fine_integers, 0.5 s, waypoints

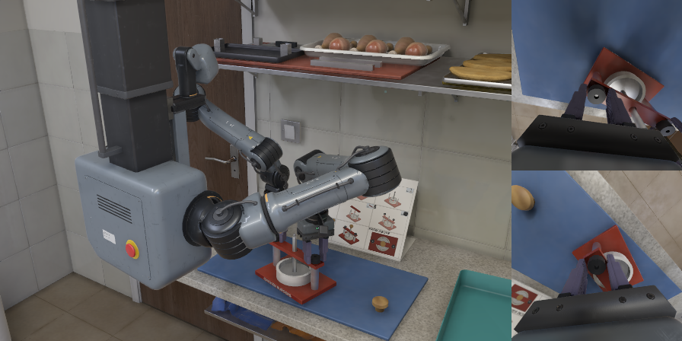R 407 -212 134, 0 0 -100, -86 50 0, 38. L 434 -44 133, 0 0 -100, 18 -98 0, 38. Base. Camera -685 -994 951, 68 63 -38, 67 -74 -3
40701,-21244,13426,-15669,27229,53,3768,43389,-4366,13350,31251,2848,-18,3751,0,0,0

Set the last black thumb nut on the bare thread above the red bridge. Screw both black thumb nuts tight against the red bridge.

40686,-21240,13445,-27585,14997,-32,3768,43418,-4371,13387,25152,18853,-29,3750,11,1,1
